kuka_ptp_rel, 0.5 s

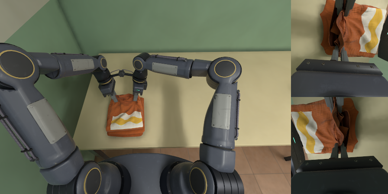R joints 2 63 52 81 -47 74 -32, 458 57 94, -20 20 -96, 98 6 -19, 7. L joints 1 34 4 96 -10 61 -75, 451 165 92, -18 -22 -96, -98 -6 20, 7. Torso joints 477. Base. Head 0 54. Camera 46 1 680, 58 0 -81, 0 -100 0

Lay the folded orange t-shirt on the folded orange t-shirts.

R: PTP_REL {A1 -0.24, A2 2.18, A3 -0.51, A4 -3.10, A5 1.10, A6 1.82, A7 -1.78}
R: GRIP(4.4)
L: PTP_REL {A1 0.36, A2 2.67, A3 -0.10, A4 -2.78, A5 0.36, A6 2.23, A7 -0.28}
L: GRIP(4.1)
